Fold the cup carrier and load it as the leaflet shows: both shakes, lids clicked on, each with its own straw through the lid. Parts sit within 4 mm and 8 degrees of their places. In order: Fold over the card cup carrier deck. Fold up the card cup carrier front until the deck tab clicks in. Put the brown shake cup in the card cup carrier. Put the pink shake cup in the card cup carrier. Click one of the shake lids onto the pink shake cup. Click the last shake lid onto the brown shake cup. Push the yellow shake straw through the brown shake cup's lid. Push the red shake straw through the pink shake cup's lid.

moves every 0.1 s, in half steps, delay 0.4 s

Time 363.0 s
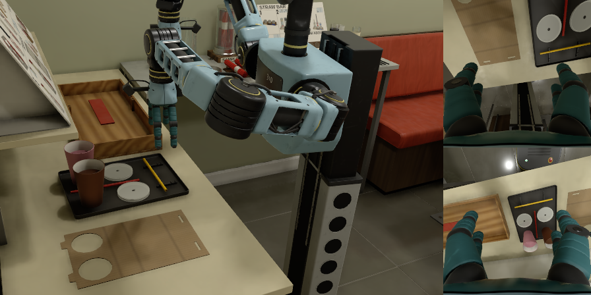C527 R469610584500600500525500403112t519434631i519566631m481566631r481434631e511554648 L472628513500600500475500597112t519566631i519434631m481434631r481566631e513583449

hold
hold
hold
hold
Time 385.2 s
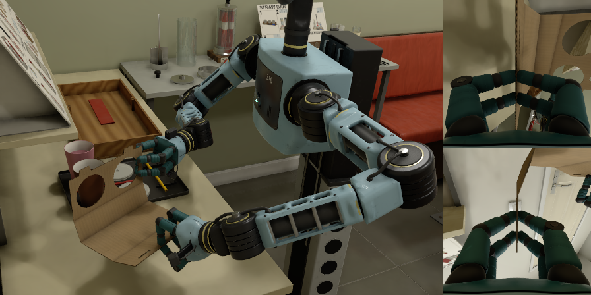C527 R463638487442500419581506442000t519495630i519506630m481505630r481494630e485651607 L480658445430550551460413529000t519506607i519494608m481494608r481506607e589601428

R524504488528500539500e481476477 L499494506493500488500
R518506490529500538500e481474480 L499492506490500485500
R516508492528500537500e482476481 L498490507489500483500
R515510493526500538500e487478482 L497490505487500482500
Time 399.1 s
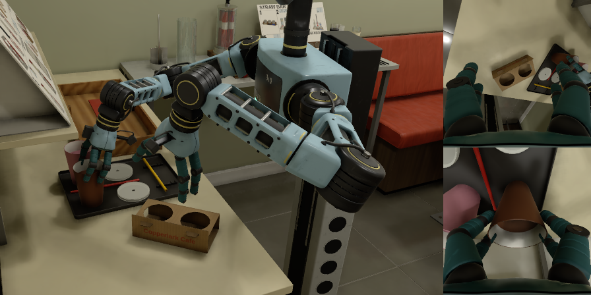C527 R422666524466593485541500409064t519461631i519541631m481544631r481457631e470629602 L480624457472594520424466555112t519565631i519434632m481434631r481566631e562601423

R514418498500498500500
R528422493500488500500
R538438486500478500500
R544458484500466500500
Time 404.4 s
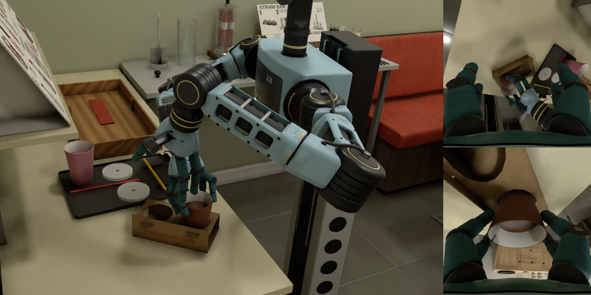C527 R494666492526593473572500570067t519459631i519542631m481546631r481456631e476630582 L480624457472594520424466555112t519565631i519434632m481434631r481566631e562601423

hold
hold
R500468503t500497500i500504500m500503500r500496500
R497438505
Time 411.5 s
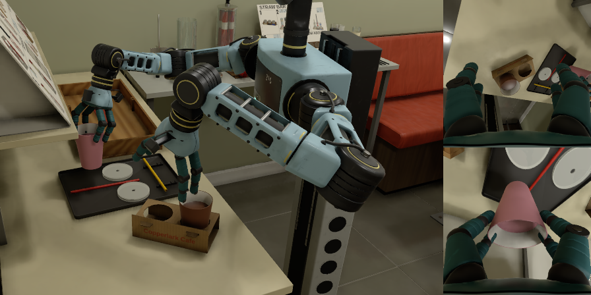C527 R418650550479593468584501447064t519461631i519540631m481543631r481457631e472622627 L480624457472594520424466555112t519565631i519434632m481434631r481566631e563601423

R563488442500456500500
R563488442500456500500
R562488440499456498500
R562488440499454498500
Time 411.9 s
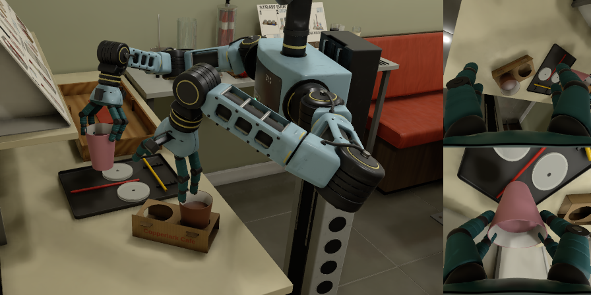C527 R426647543487593464594500467064t519461631i519540631m481543631r481457631e470622624 L480624457472594520424466555112t519565631i519434632m481434631r481566631e562601423

R562488440500454500500
R563488442500456500500
R562488440500456500500
R563488442499456498500
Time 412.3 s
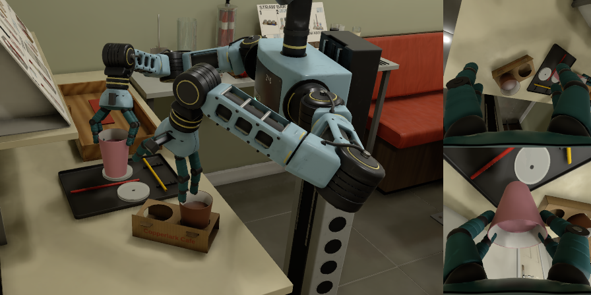C527 R439645530499593463600500498064t519461631i519540631m481543631r481457631e469621617 L480624457472594520424466555112t519565631i519434632m481434631r481566631e562601423

R562488440497456500500e502498433
R561488442498456501500
R560488444498456501500
R557490447500456500500
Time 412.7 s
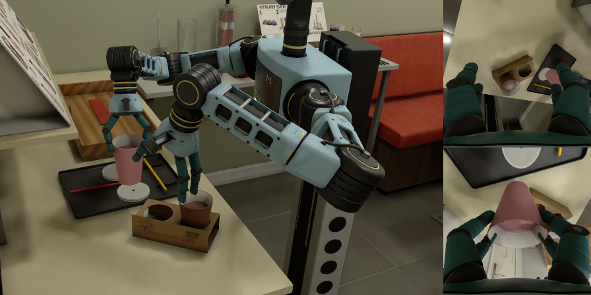C527 R450643519510593464597500526064t519461631i519540631m481543631r481457631e467620608 L480624457472594520424466555112t519565631i519434632m481434631r481566631e562601423

R551494452500456500500
R548504457500464500500
R543514461497474500500
R531528474497486500500
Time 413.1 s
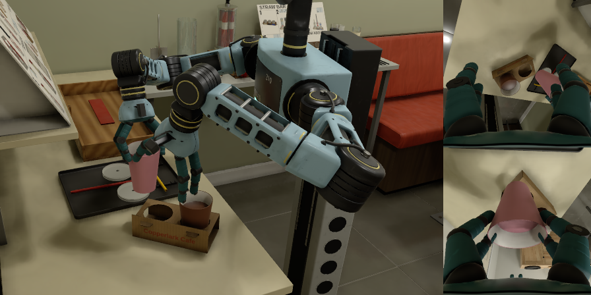C527 R461642508519593468585500552064t519461631i519540631m481543631r481457631e468619596 L480624457472594520424466555112t519565631i519434632m481434631r481566631e562601423

R517538489
R507530499
R503514503
hold
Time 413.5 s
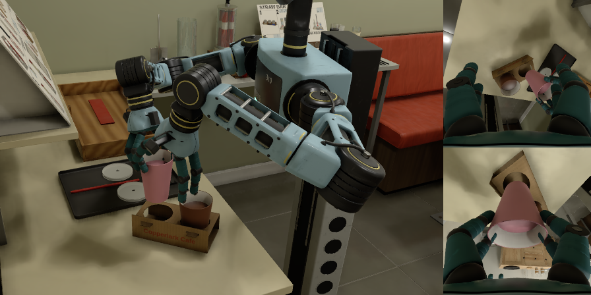C527 R470643499526593473572500569064t519461631i519540631m481543631r481457631e470617586 L480624457472594520424466555112t519565631i519434632m481434631r481566631e562601423

hold
hold
R500522503
R498546504
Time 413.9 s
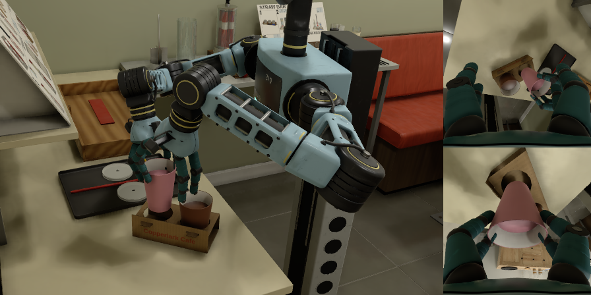C527 R471648499526593473572500570064t519461631i519540631m481543631r481457631e471620585 L480624457472594520424466555112t519565631i519434632m481434631r481566631e562601423

R498564504
R498564504
R498554504
R498544504
R500534503
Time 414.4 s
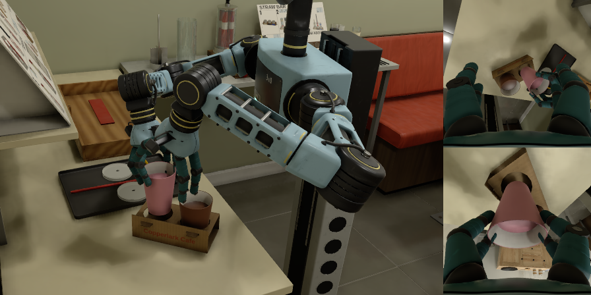C527 R471651498526593473572500570064t519461631i519540631m481543631r481457631e471622586 L480624457472594520424466555112t519565631i519434632m481434631r481566631e562601423

R503526503t499509499i500487499m500486499r500513499
R503514503t500503500i500496500m500495500r500505500
Rt500499500i500501500m500501500r500499500
Rt500497500i500503500m500503500r500497500
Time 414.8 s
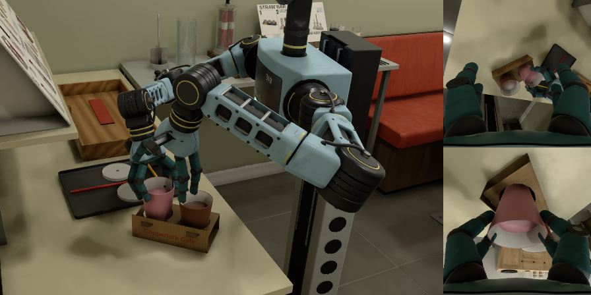C527 R470662499526593473572500570064t519461631i519540631m481543631r481457631e472626587 L480624457472594520424466555112t519565631i519434632m481434631r481566631e562601423

Rt500495500i500505500m500505500r500495500
R500500503t500488500i500510500m500510500r500490500
Rt500491500i500508500m500506500r500492500
Rm500502500r500497500
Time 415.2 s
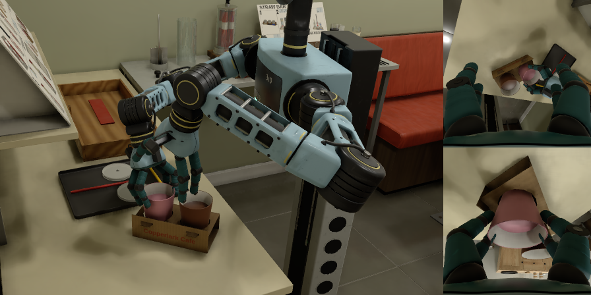C527 R470666499526593473572500570065t519460631i519541631m481544631r481457631e473628587 L480624457472594520424466555112t519565631i519434632m481434631r481566631e562601423

Rt500499500
Rm500499500
hold
hold
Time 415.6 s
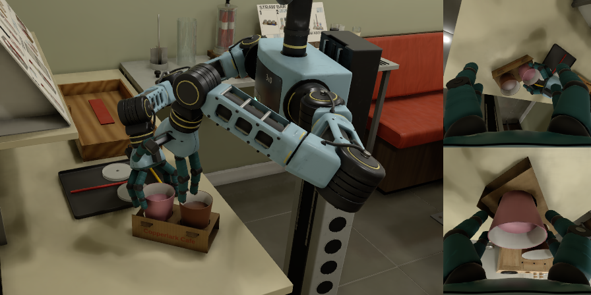C527 R470667499526593473572500570085t519449631i519550631m481552631r481448631e473628587 L480624457472594520424466555112t519565631i519434632m481434631r481566631e562601423

R503470503t500497500i500504500m500504500r500497500
R499442506
R491426520501500502500r500497500
R482428538505502503500
R474448556513508510500
R466474568521514516500e488480526
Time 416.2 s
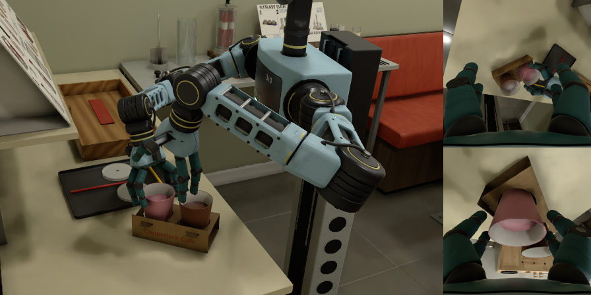C527 R470664499526593473572500570089t519447631i519552631m481553631r481447631e472627587 L480624457472594520424466555112t519565631i519434632m481434631r481566631e562601423

R459496579528518521500
R454508585529520523500
R452520587529520523500
R456530584529520523500e489474543
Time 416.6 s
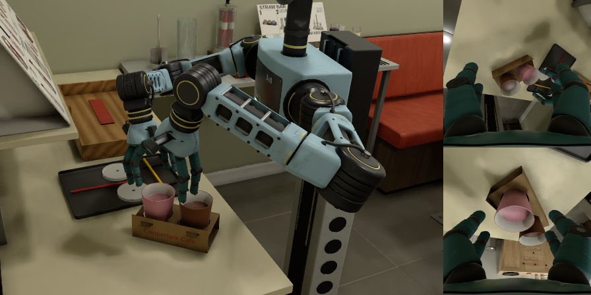C527 R466653506522595477574500567093t519446631i519555631m481555631r481446631e470622590 L480624457472594520424466555112t519565631i519434632m481434631r481566631e562601423

R459548579521514516500e493484548
R461564575513510510500
R467580564507504505500
R476586549
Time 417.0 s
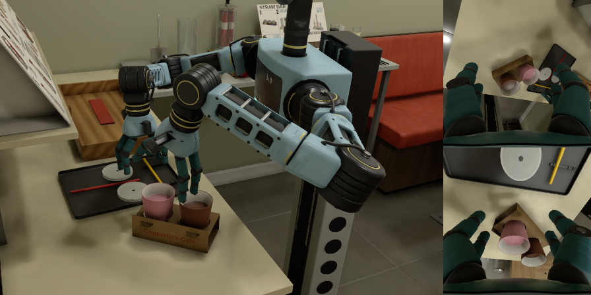C527 R458655520506599491582500558093t519446631i519555631m481555631r481446631e468619597 L480624457472594520424466555112t519565631i519434632m481434631r481566631e562601423

R483580535
R488566526
R494540518
hold
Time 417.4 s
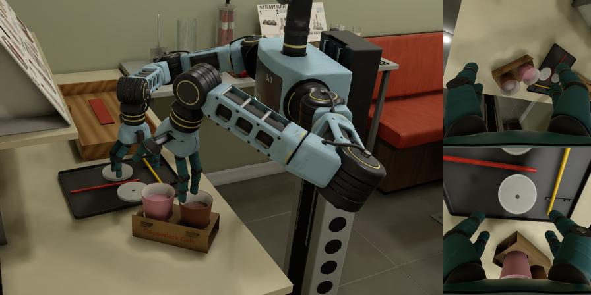C527 R450667533500600499585500553093t519446631i519555631m481555631r481445631e467619607 L480624457472594520424466555112t519565631i519434632m481434631r481566631e563601423

R501504504
hold
hold
R501518502
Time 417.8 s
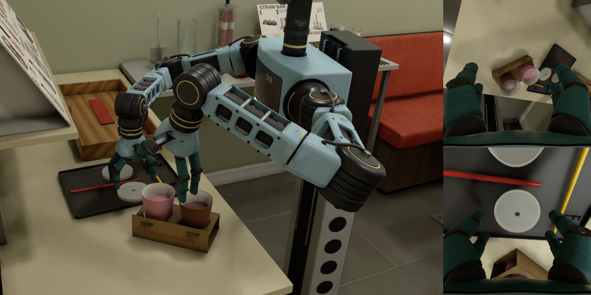C527 R448678537500600500585500553093t519446631i519555631m481555631r481445631e469624611 L480624457472594520424466555112t519565631i519434632m481434631r481566631e563601423

R501536504
R499542506
R499538506500500500500
R501530504
R501524504
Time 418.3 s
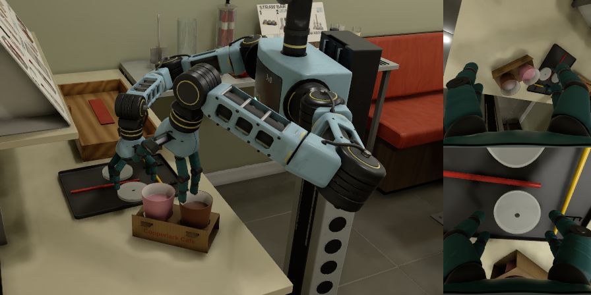C527 R448679537500600500585500553093t519446631i519555631m481555631r481445631e469624611 L480624457472594520424466555112t519565631i519434632m481434631r481566631e563601423

R500514503
hold
hold
Rt500506500i500494500m500494500r500505500
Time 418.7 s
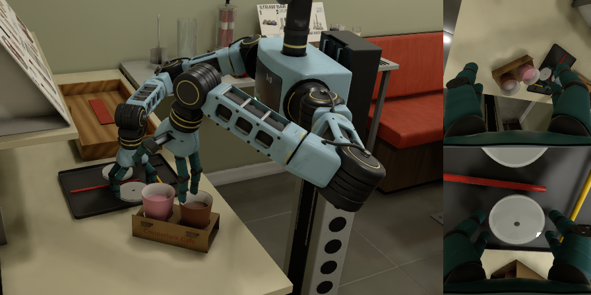C527 R448686538500600500585500553093t519446631i519555631m481555631r481445631e470627611 L480624457472594520424466555112t519565631i519434632m481434631r481566631e563601423

Rt500512500i500488500m500488500r500511500
Rt500512500m500488500r500512500
Rt500505500i500489500m500490500r500511500
Rt500504501i500494501m500492501r500506501
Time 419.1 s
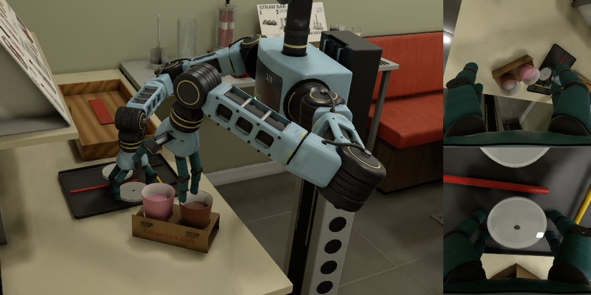C527 R448688538500600500585500553093t519446631i519555631m481555631r481445631e470628611 L480624457472594520424466555112t519565631i519434632m481434631r481566631e563601423

Rt500510501i500485501m500483501r500514501
R501498502t500516500i500477500m500475500r500522500
R503486500
R504470499i500479499m500476499
R505446496r500522499
R505430496
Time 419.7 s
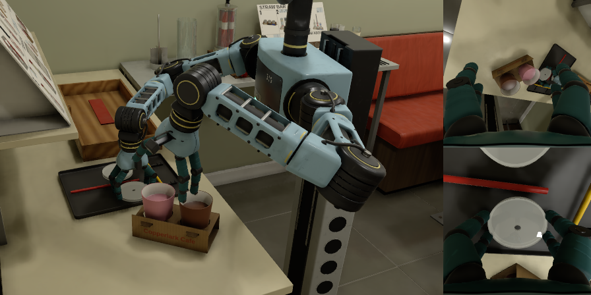C527 R448688538500600500585500553079t519453631i519548631m481549631r481452631e470628611 L480624457472594520424466555112t519565631i519434632m481434631r481566631e562601423

R508412494
R510398487
R518394472
R528400456502496499500
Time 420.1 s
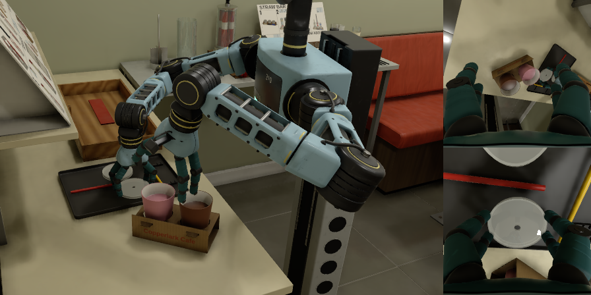C527 R448683537500600500585500553076t520454631i519547631m481548631r481452631e469626611 L480624457472594520424466555112t519565631i519434632m481434631r481566631e563601423

R540418435502490499500
R551438418500484500500e497456419
R558456407500482500500e505458412
R560470403499482498500e512464409
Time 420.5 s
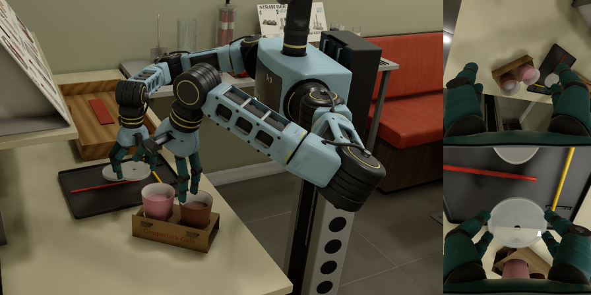C527 R450666534500600500585501553076t520454631i519547631m481548631r481452631e467619609 L480624457472594520424466555112t519565631i519434632m481434631r481566631e563601423

R558480404499480498500
R555488410498480501500
R550496422498484501500
R541506440
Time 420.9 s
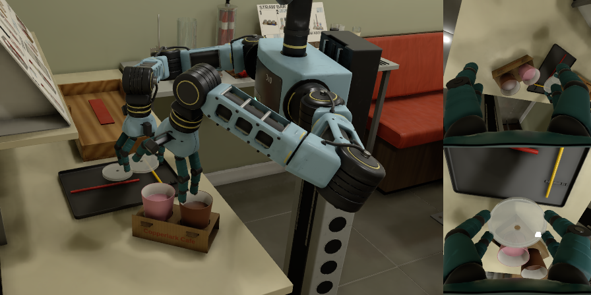C527 R458654520500600501580500560076t520454631i519547631m481548631r481452631e467612595 L480624457472594520424466555112t519565631i519434632m481434631r481566631e562601423

R525520464497496500500
R511530485
R503524497
hold
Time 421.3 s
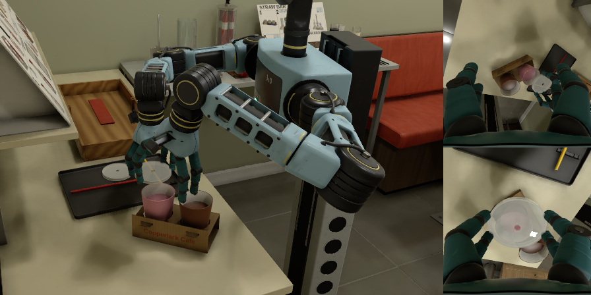C527 R467651503500600501573499569076t520454631i519547631m481548631r481452631e471608579 L480624457472594520424466555112t519565631i519434632m481434631r481566631e562601423

hold
hold
R501506504
R501514504
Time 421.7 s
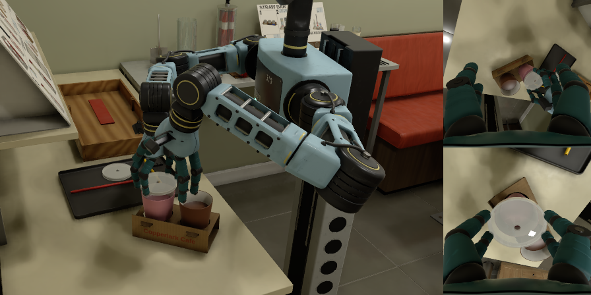C527 R470655498500600500572499570076t520454631i519547631m481548631r481452631e473609574 L480624457472594520424466555112t519565631i519434632m481434631r481566631e562601423

R501518504
R500518503
R500516503t498515499i501479499m501476499r501522499
R501516502i501479499m501476499r501522499
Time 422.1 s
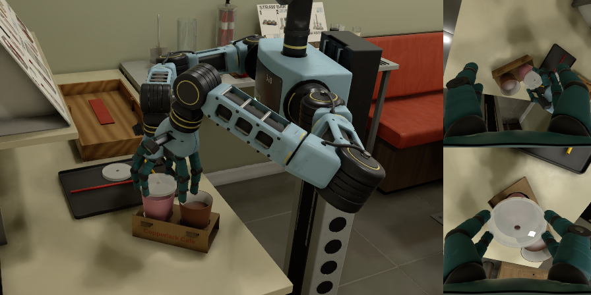C527 R470656498500600500572500570076t520454631i519547631m481548631r481452631e473609575 L480624457472594520424466555112t519565631i519434632m481434631r481566631e562601423

R503518503i501479499m501476499r501522499
R503522503i501479499m501476499r501522499
R501526504i501479499m501476499r501522500
R501528504t499514500i501479499m501476499r501522500
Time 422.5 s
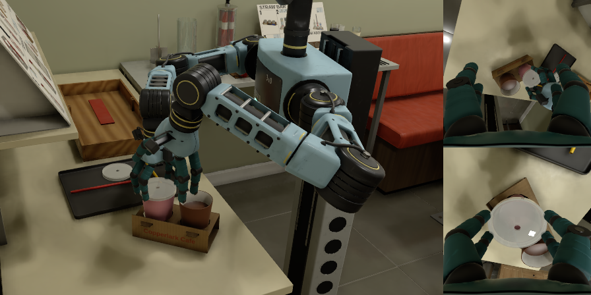C527 R470659498500600500572500570076t520454631i519547631m481548631r481452631e473611575 L480624457472594520424466555112t519565631i519434632m481434631r481566631e562601423

R501524502
hold
R498508504
R498498504
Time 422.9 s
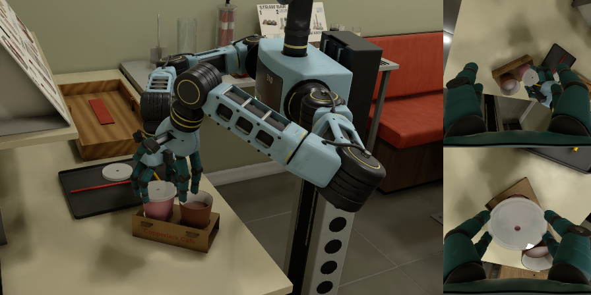C527 R470661498500600499572501570076t519455631i519547631m481548631r481452631e473612575 L480624457472594520424466555112t519565631i519434632m481434631r481566631e562601423

R500498503
hold
hold
R503498503
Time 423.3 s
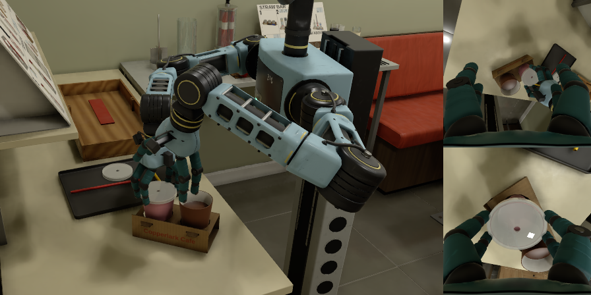C527 R471662498501600500571500570076t519454631i519546631m481548631r481452631e473612575 L480624457472594520424466555112t519565631i519434632m481434631r481566631e562601423

hold
hold
hold
Rt499512500i500482500m500480500r500519500
Rt500505500i500493500m500492500r500508500
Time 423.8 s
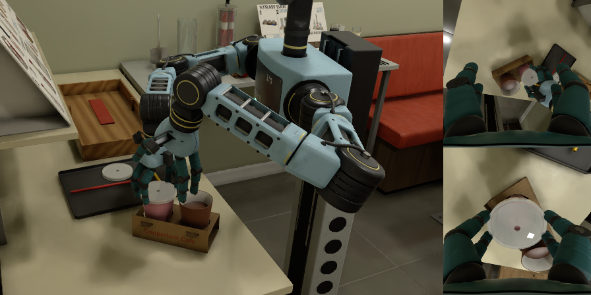C527 R470662498500600500572500570076t519454631i519546631m481548631r481452631e473612575 L480624457472594520424466555112t519565631i519434632m481434631r481566631e562601423

Rt500499500i500501500m500501500r500499500
Rt500497500i500503500m500503500r500497500
Rt500495500i500504500m500504500r500495500
Rt499494500i500506500m500506500r500494500
Rt499495500m500504500
Rt499498500i500503500m500501500r500499500
R500498503t500498500i500503500m500501500r500499500
R500474503i500502500
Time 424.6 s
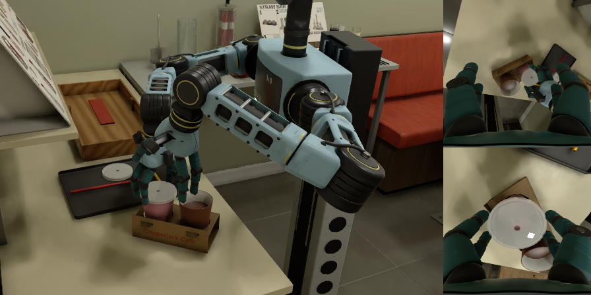C527 R470662498500600500572500570081t520452631i519549631m481550631r481449631e473612575 L480624457472594520424466555112t519565631i519434632m481434631r481566631e562601423

R498444507
R484432531500498500500
R466440565500496500500
R448464593500494500500
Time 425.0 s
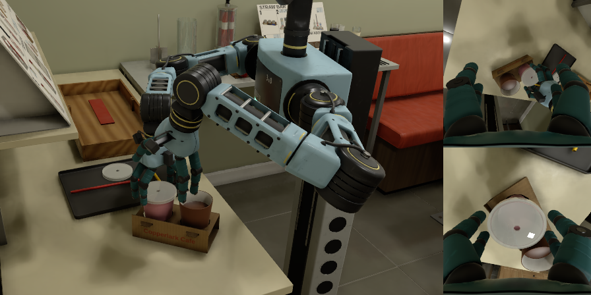C527 R471662498500600500572500570091t519446631i519553631m481554631r481445631e473612575 L480624457472594520424466555112t519565631i519434632m481434631r481566631e562601423

R438486609500492500500
R434502615502490499500
R433508616502490499500
R436512616502492499500
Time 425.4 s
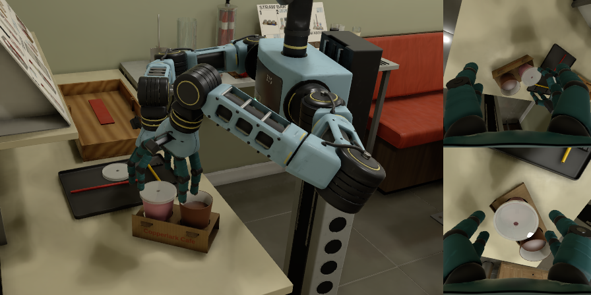C527 R468652503500600500571500571094t519445631i519555631m481555631r481444631e471608579 L480624457472594520424465555112t519565631i519434632m481434631r481566631e562601423

R436512616502492499500
R436520616503492500500
R436530614503492500500
R439550605501494502500
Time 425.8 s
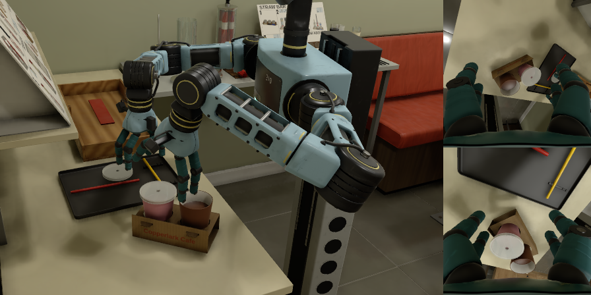C527 R456650522500600499567501574094t519445631i519555631m481555631r481444631e466608598 L480624457472594520424466555112t519565631i519434632m481434631r481566631e562601423

R447568596
R456584581
R463592568
R471586553
